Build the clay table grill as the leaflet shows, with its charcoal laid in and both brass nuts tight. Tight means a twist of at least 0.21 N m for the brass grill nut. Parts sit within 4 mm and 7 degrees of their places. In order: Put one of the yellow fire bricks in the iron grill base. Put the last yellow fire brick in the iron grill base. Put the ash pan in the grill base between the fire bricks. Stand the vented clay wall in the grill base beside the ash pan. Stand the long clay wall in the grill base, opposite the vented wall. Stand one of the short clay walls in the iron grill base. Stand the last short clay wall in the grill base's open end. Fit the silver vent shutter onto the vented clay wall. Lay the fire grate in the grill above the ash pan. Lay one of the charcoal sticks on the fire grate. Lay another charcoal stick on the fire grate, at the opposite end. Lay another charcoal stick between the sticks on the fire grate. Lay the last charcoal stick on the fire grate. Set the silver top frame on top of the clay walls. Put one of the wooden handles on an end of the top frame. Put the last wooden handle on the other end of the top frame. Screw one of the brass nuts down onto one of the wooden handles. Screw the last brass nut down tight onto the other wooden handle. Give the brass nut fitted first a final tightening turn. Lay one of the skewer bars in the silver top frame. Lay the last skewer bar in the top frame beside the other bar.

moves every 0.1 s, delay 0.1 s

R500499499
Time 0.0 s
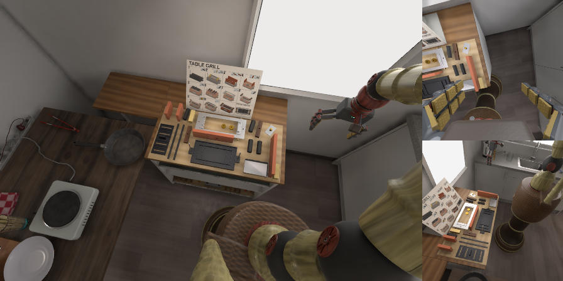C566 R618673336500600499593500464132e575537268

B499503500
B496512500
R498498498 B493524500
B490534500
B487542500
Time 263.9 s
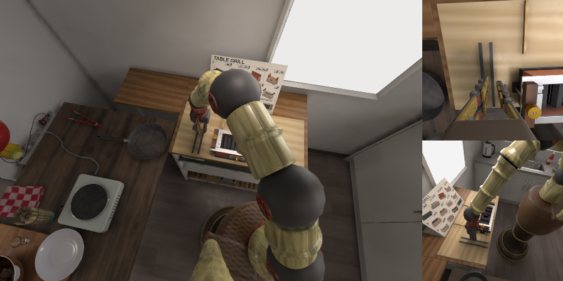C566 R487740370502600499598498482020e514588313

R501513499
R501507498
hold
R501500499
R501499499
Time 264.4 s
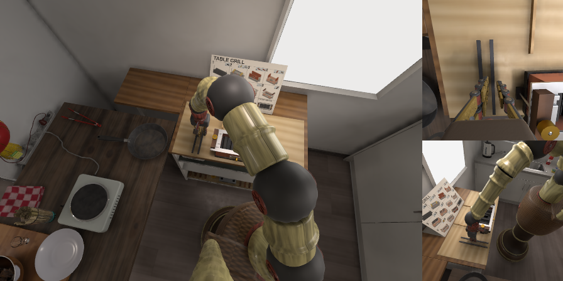C566 R487746370502600499598498482020e513591314

hold
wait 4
R501497499
hold
hold
hold
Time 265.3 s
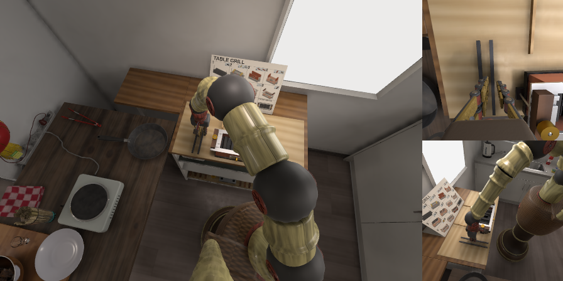C566 R487746370502600499598498481020e513591314

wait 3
R501503498
R501508498
R501513498
R500515499
R500512499
R501507498500500500480
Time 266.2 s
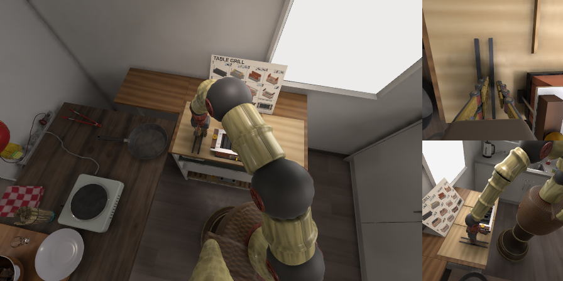C566 R487752370502600499598498481020e512597316

hold
hold
hold
hold
hold
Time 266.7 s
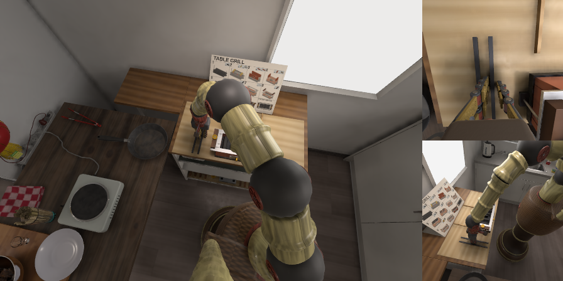C566 R487754370502600499598498481010e512597317

hold
hold
R500497499
R500491499
R500482499
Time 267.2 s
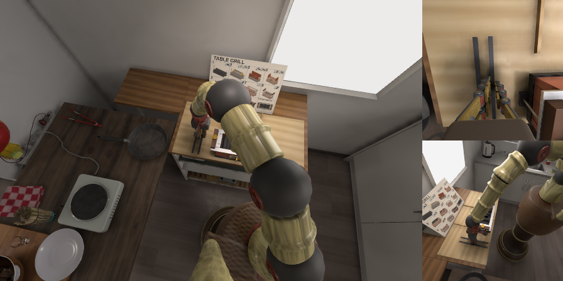C566 R487753370502600499598498481010e512597316

R501465499
R502452498500499500500
R505445498500495501500
R511447496500491500500
R519452495499485500500
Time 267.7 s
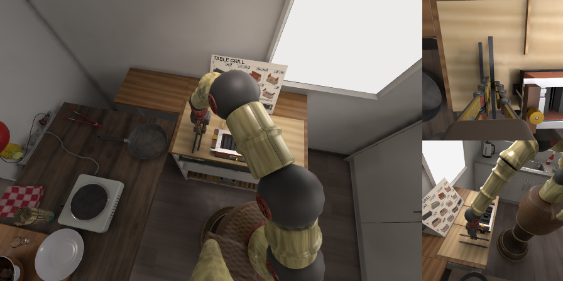C566 R490731369501600500599499488010e517579309

R525458493499479500500
R531467491499474500500
R534475490500471499500
R537482490500470499500
R537488489500469500500
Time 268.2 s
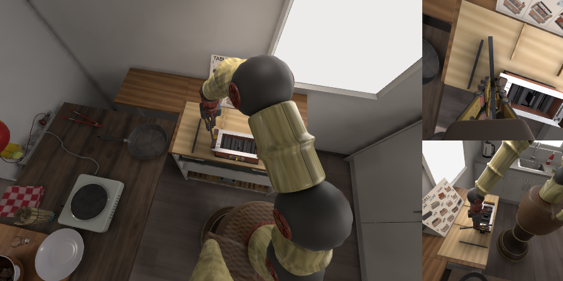C566 R503717366500600500596500528010e527566302

R537493489500468500500
R538497489500468499500
R537500489500469499500
R537504489500469499500
R536508489500469500500
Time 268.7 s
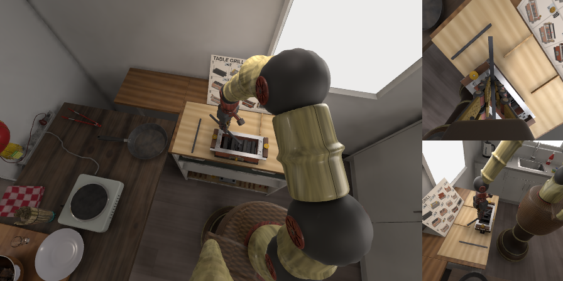C566 R521715361500600500565500576010e537562300

R535511489500470500500
R531513491501474499500
R526515491501479499500
R518515493500485499500
R510514496500491500500
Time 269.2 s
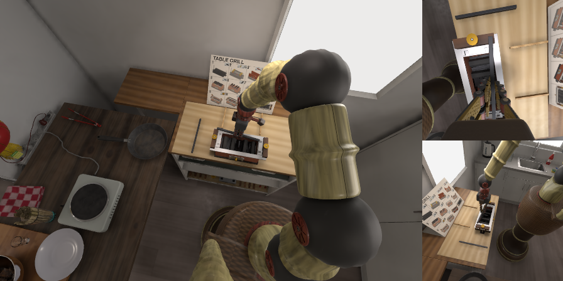C566 R537724357499600500522501597010e544565303

R505510498500496500500
R502506498
R501501499
R500500498
hold
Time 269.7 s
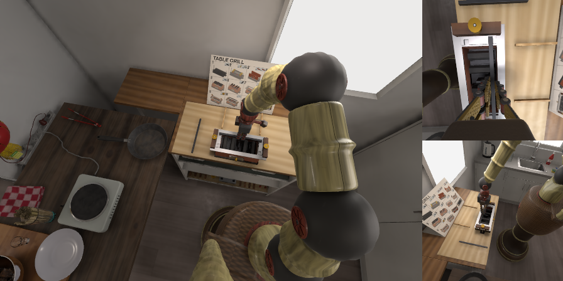C566 R539728357499600499519501598010e545568304

hold
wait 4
R501498498
R502499498500499499500
hold
R501500499
